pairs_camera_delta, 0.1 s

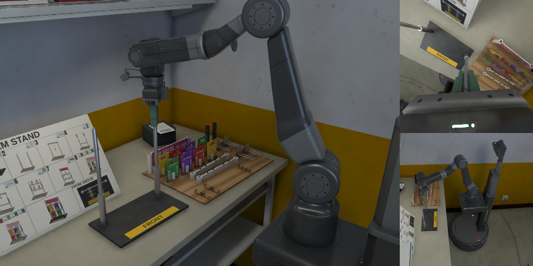R -144 -36 1191, -1 92 38, 6 -38 92, 12. Base. Camera 708, 1 -92 -38

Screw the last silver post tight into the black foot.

position x=+0 y=+0 z=+0 rotation rx=+0.0 ry=+0.5 rz=+0.1 grip=+10 | base forward=+0 left=+0 turn_left=+0.0
